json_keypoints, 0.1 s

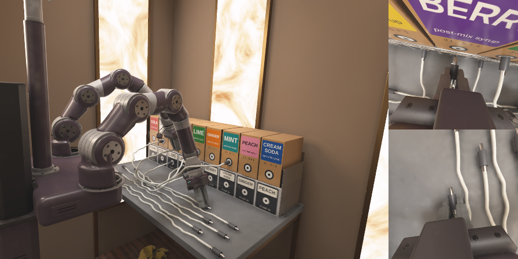R 474 -230 17, 2 -43 -90, -100 -4 -1, 16. L 594 115 173, 41 1 -91, 1 -100 0, 16. Base. Camera -192 -848 488, 68 72 -16, 73 -68 5
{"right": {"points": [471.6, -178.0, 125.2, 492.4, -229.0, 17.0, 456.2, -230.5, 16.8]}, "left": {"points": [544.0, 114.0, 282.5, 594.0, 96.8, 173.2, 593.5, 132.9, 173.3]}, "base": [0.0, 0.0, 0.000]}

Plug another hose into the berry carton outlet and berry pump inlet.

{"right": {"points": [472.2, -168.7, 127.1, 485.9, -219.7, 18.9, 465.9, -220.7, 18.7]}, "left": {"points": [544.8, 112.9, 282.6, 594.6, 103.9, 173.3, 594.3, 123.9, 173.3]}, "base": [0.2, 0.0, 0.000]}
